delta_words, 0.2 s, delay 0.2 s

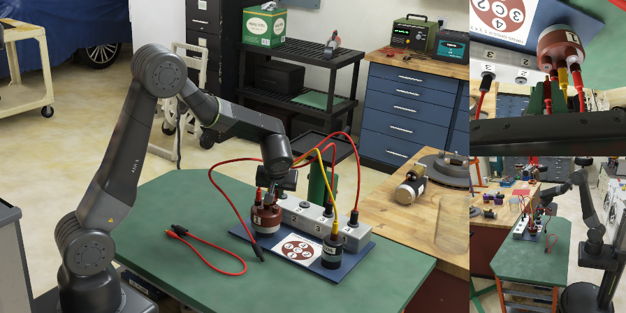R 140 739 1298, 9 82 56, -98 -2 19, 10. Base. Camera 904, 1 43 90, 100 -2 0

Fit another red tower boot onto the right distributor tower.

R down 6 near 1 tipaway 0 close 10
